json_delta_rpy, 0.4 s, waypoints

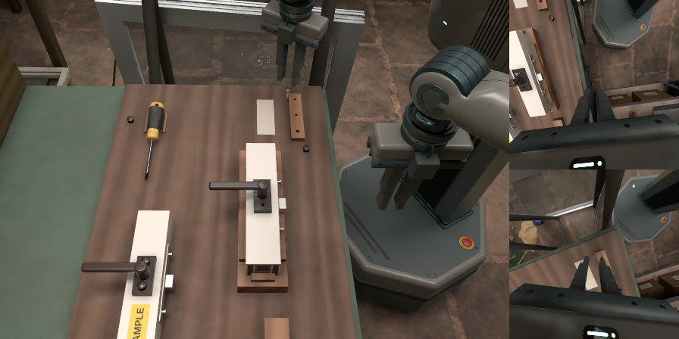R 443 -185 88, 0 0 -100, -52 85 0, 24. L 500 219 166, 0 0 -100, -88 48 0, 17. Base. Camera 905 453 790, -30 -51 -80, -87 49 2

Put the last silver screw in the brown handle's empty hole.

{"right": {"position": {"x": 0.8, "y": 1.0, "z": -37.6}}, "left": {"position": {"x": 0.2, "y": 0.0, "z": -0.1}}}
